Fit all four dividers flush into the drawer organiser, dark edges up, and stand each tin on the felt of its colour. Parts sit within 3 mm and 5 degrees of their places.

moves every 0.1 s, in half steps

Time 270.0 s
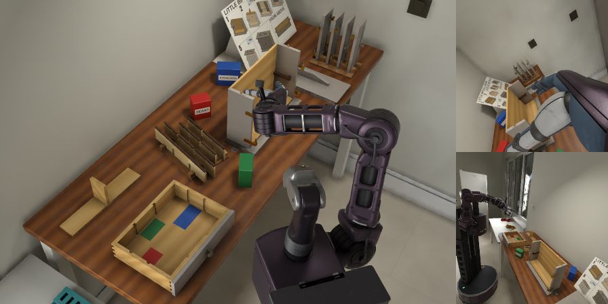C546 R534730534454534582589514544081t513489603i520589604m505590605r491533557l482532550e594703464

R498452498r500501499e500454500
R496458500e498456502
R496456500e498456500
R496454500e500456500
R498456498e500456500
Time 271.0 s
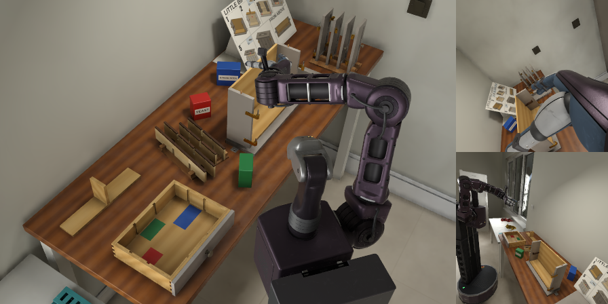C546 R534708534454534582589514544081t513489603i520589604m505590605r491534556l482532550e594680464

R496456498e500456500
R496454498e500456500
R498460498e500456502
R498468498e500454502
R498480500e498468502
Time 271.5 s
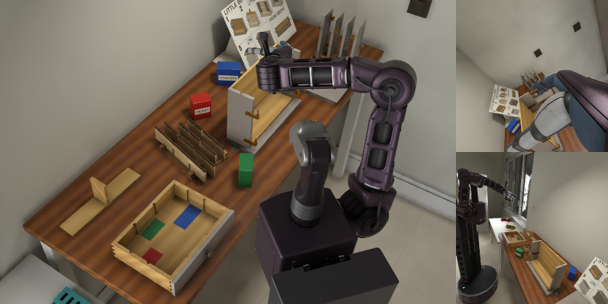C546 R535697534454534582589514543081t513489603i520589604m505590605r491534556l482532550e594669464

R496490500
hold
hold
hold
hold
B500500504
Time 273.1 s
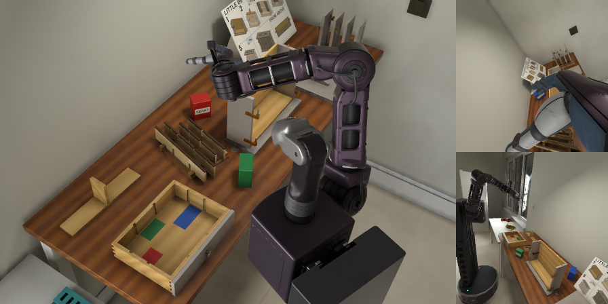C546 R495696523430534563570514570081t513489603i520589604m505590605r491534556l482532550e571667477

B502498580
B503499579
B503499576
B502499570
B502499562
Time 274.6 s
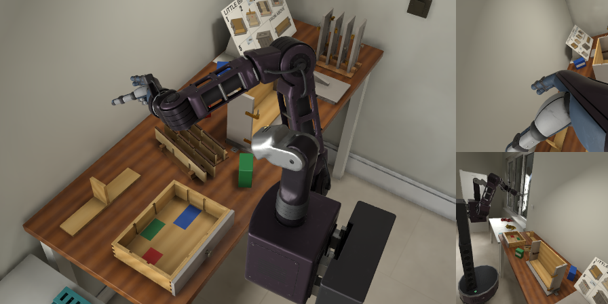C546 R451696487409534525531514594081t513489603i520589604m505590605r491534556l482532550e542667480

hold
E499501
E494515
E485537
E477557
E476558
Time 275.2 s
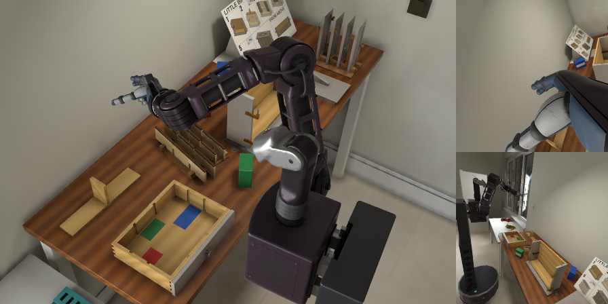C546 R451696487409534525531514594081t513489603i520589604m505590605r491534556l482532550e542667480

E483541
hold
hold
hold
hold
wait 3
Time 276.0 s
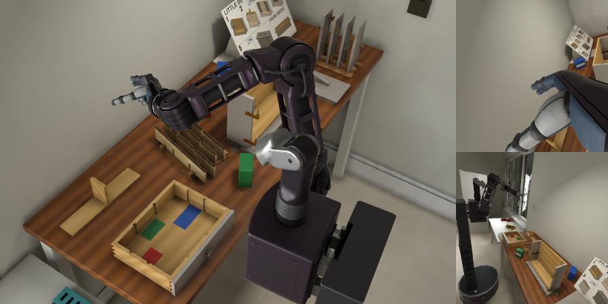C546 R451696487409534525531514594081t513489603i520589604m505590605r491534556l482532550e542667480

R497506497494500500500
R493516496483500503500e497502508
R487530496467500506500e496506513
R482546493449502510500e494508520
R476558487430504514500e491514528
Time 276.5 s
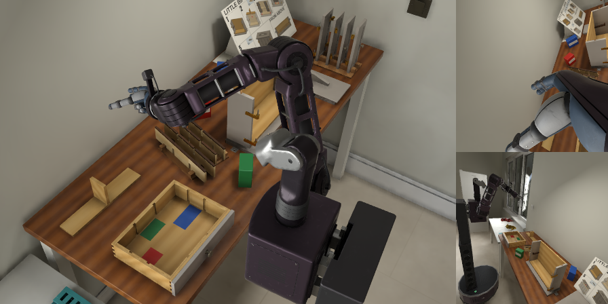C546 R448703486408535516531540586081t513489603i520589604m505590605r491534556l482532550e541668482

R472564480413508517500e489516535
R471564473396514522500e488520542
R467558465382524525500e488524548
R462546464367534526500e486530552
R455528465352544525500e485536556
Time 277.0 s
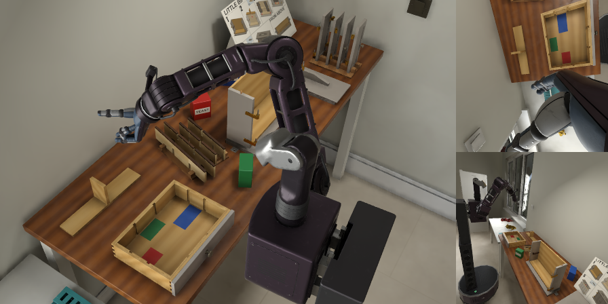C546 R439716478403524506524597506081t513489603i520589604m505590605r491534556l482532550e537674492

R448508475341556525500e486540561
R442488497333568522500e486546561
R437472530324578522500e489550561
R435462568317586521500e493556562
R440464613317592521500
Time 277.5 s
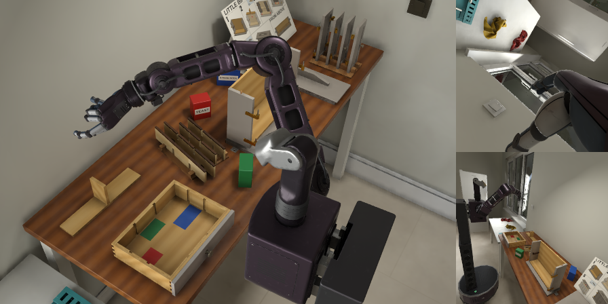C546 R426713483409530529479526406081t513489603i520589604m505590605r491534556l482532550e534684506

R449478660316598522500
R468504697320604523500
R494536725326610526500
R527570735337614529500e509562547
R562602732351618533500e510560543
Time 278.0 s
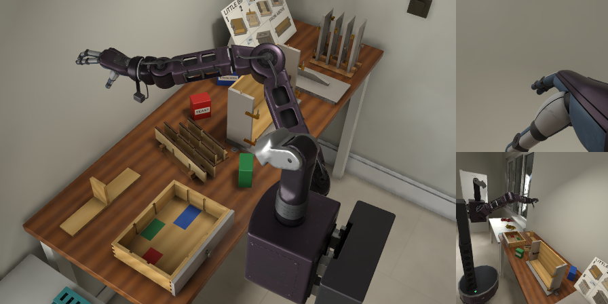C546 R423721538430566528439425526081t513489603i520589604m505590605r491534556l482532550e534699519

R592626711369620531500e513556537
R617642679388618528500e514552531
R632648643405614522500e515548527
R641642606419610517500e514544523
R636628572435600510500e512538519
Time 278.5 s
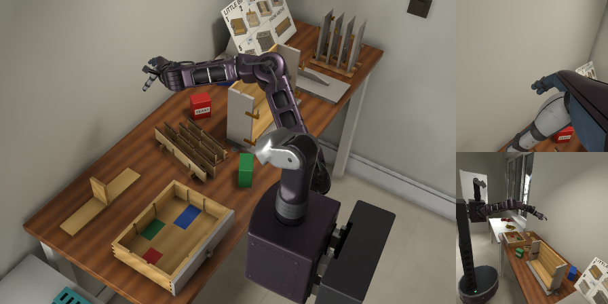C546 R454756577442577528523483596081t513489603i520589604m505590605r491534556l482532550e538712527

R626612545448588506500e511532514
R611592523460576502500
R589570509470560498500
R565548501479544498500
R540528498487526498500
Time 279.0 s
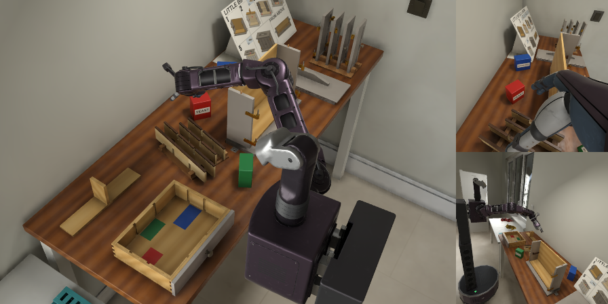C546 R477775582457584532570509571081t513489603i520589604m505590605r491534556l482532550e541719530

R518510496494512497500
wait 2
R500498497
hold
R501498496
R503496494
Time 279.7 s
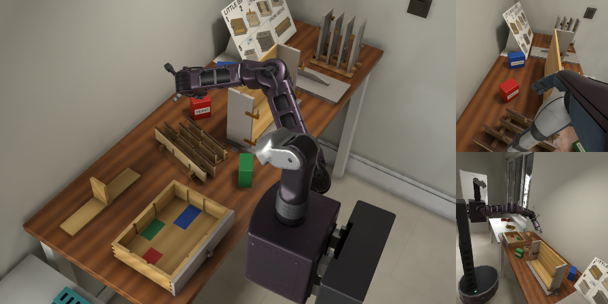C546 R478776582459585532572509569081t513489603i520589604m505590605r491534556l482532550e541719530

hold
hold
hold
R500510497t500509501i500488501m500491500
R500524497t500512501i500485501m500488500
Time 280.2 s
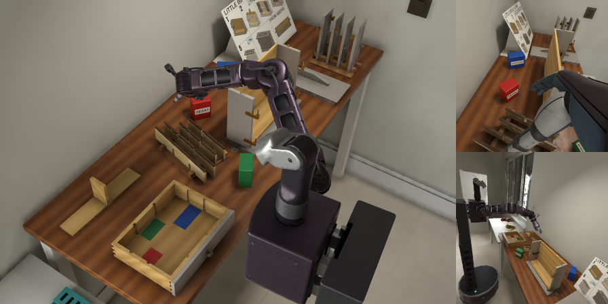C546 R479777582459585532572509569081t513491604i520587605m505588605r491534556l482532550e541720530

R500548497t500512501i500487500m500488500
R499566499t500512500i500489500m500488500e493540507
R500582497t500512500i500488500m500488500e493556510
R500588497t500513500i500488500m500488500e489560508
R500590497501500501500t500512500i500488500m500488500e489562505
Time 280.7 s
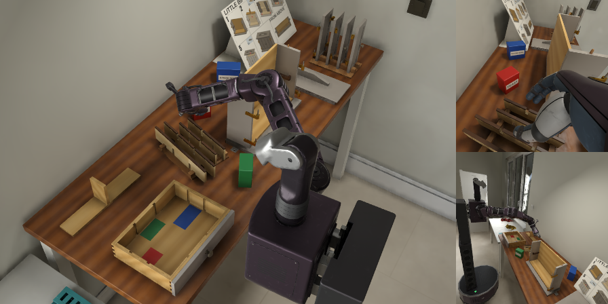C546 R478794582459586532572509569044t513510605i520565605m505568605r491534556l482532550e539730532

R500588497t500511500i500489500m500488500e489562503
R501588496t500510500i500495500m500489500e487562501
R500586497t500503500i500496500m500495500e482560495
R500586497t500504500m500497500e485562493
R500576497t500502499i500497499m500498499l500501500e486560491
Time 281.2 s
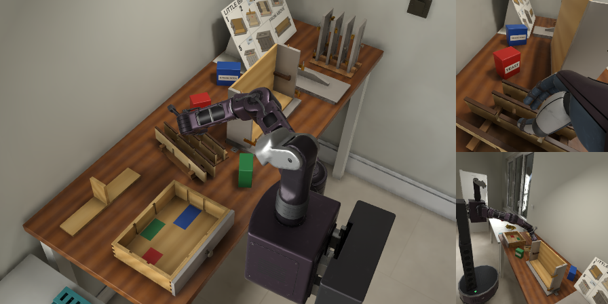C546 R478819582459585532572509569020t513522605i520555606m505555605r491534556l482532550e535745532

R500560497t501510497i499494498m500495498r500500498l500501499
R503536497t500503499i500498499m500498499r500500499l500501500
R501516496t500507498i500497499m500497499r500500498l501500499
Rt501509497i500496499m500496498r500500498l501500498
Rt500496501i500504501m500502501r500500501l501500500
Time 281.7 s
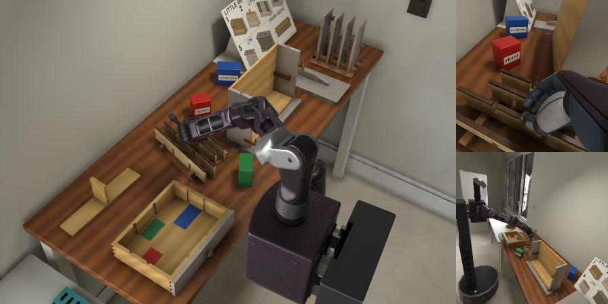C546 R478826582459585532572509569004t513532602i520549604m505550603r492534553l482533549e533752530

Rt499494503i500504502l500500501
Rt499492503
R501502499
R499508499
R499520499
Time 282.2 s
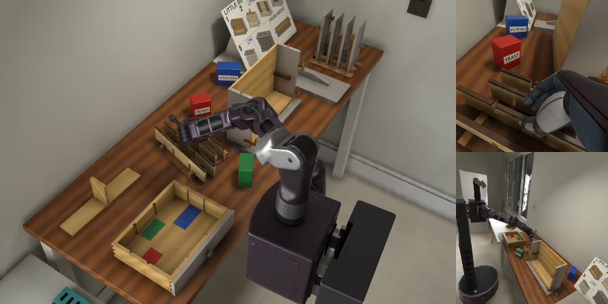C546 R478826582459585532572509569017t513525605i520554606m505554605r492534555l482533550e533752530

R497530497
R500532497
R500526497
R500516497
hold
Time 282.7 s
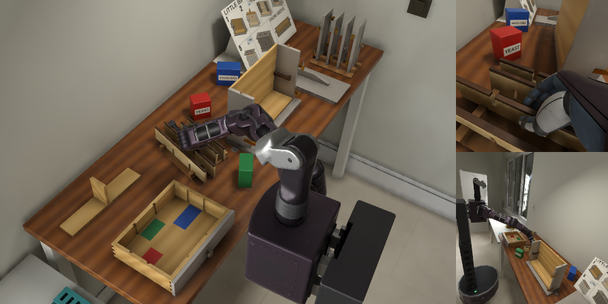C546 R478833582459585532572509569017t513525604i520554606m505554605r492534555l482533550e530757528

hold
hold
Rt500505500i500494499m500496500
hold
Rt500505500i500494500m500495500
Rt500505500i500496500m500495500
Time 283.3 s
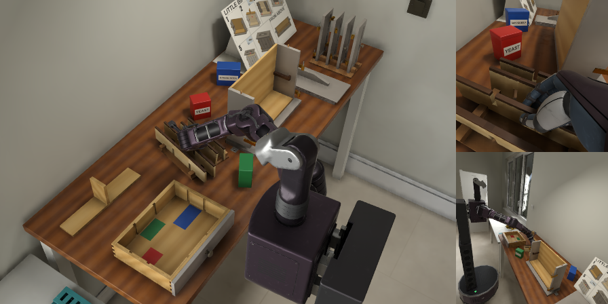C546 R478833582459585532572509569007t513529605i520548605m505549605r492534555l482533550e530757528

Rt500505500i500496500m500495500
Rt500500499i500500499m500495500
Rt500505498i500497499m500499499
Rt501511496i499495498m500497498r500500498l500500499
Rt502517494i499493498m499495497l501500498
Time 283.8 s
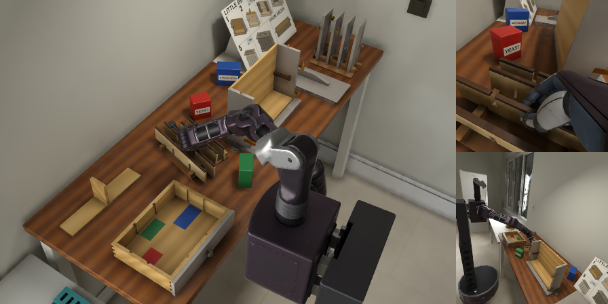C546 R478833582459585532572509569004t513530604i520547605m505547605r492534554l482533550e530757528

Ri498492497r500500497
R500496497m499494496l501500498
R500486497m500494497r500500498l500500498
R500470497r500500498l500500498
R500442497r500500498l500500498
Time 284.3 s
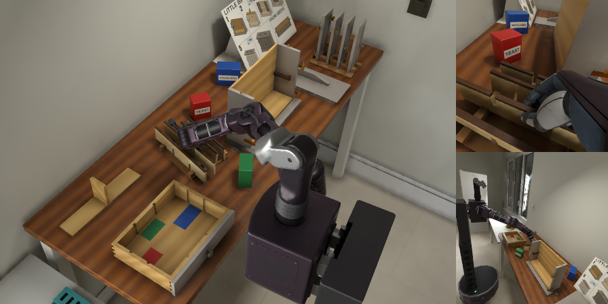C546 R478830582459585532572509569004t513531604i520547605m505547605r492534551l482533546e531756529

R501420496500498500500
R499412484500492500500r500500498l500501498
R495420469500482500500e539450518
R492444452501470499500e544460514
R491464439501464499500r500501498l500501498e544470511
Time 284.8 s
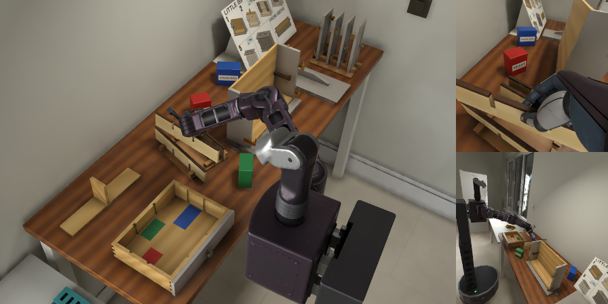C546 R476812575455585526561508579003t512531604i520547605m505547605r492534549l482534544e540745533

R489482433501460499500
R487492432501458499500
R487494435503458500500
R489496433501460501500r500501499
R489496433500460500500
